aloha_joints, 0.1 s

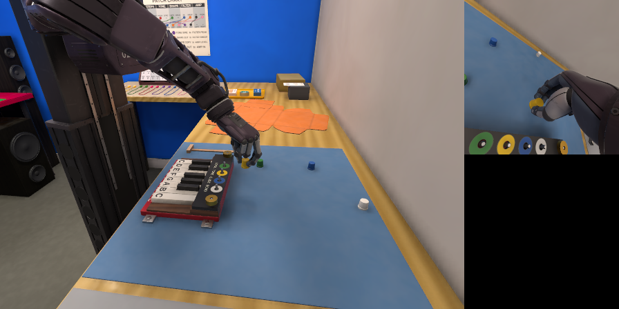R joints 92 32 -125 117 33 -68 112, 477 -84 92, 1 0 -100, 100 -7 1, 12, tips 13 27 104, 20 51 106, 5 51 105, -8 34 49, -18 34 44. Torso joints 709. Base. Camera 657 -571 374, -36 81 -46, 92 39 -2
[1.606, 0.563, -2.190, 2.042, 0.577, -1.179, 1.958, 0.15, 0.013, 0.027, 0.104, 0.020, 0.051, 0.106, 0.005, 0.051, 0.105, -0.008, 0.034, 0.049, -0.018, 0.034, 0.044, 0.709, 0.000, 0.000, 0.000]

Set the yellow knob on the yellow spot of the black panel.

[1.577, 0.580, -2.234, 2.208, 0.471, -1.266, 2.035, 0.00, 0.015, 0.038, 0.101, 0.019, 0.043, 0.103, 0.005, 0.047, 0.103, -0.008, 0.035, 0.048, -0.018, 0.035, 0.043, 0.709, 0.000, 0.000, 0.000]
